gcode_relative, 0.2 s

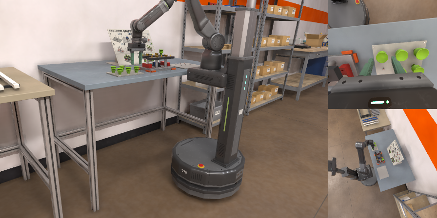R 339 437 924, 0 0 -100, 2 100 0, 52. Base. Camera -880 1415 1153, 66 -68 -33, -70 -71 5

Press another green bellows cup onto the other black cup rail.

G91 G1 X1.4 Y-1.7 Z-15.6
